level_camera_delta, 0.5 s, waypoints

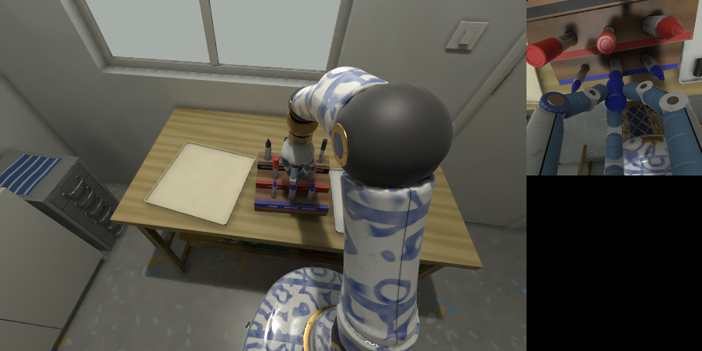R 94 569 444, 1 100 0, 72 -1 -69, 18, tips 0 -16 147, 16 10 147, -15 9 146. Base. Camera 751, 0 79 61, 100 0 0

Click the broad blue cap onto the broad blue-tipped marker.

R500520500500500500485t500507497i491494496m508495496 B500500500
